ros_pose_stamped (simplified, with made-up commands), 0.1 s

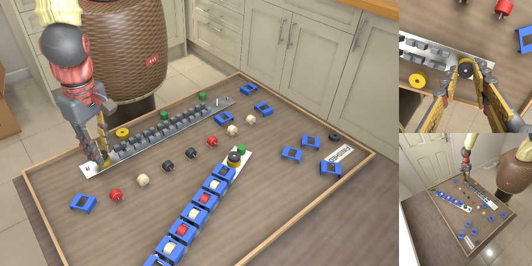R 403 -379 54, 0 0 -100, 15 -99 0, 28. Base. Camera 940 -641 599, -48 57 -67, 78 63 -2
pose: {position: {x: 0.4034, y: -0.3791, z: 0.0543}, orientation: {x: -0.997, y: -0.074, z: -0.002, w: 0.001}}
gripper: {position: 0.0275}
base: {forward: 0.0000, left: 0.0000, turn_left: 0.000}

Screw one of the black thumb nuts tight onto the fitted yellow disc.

pose: {position: {x: 0.4035, y: -0.3796, z: 0.0546}, orientation: {x: -0.986, y: 0.170, z: 0.002, w: 0.003}}
gripper: {position: 0.0179}
base: {forward: 0.0001, left: 0.0000, turn_left: 0.000}
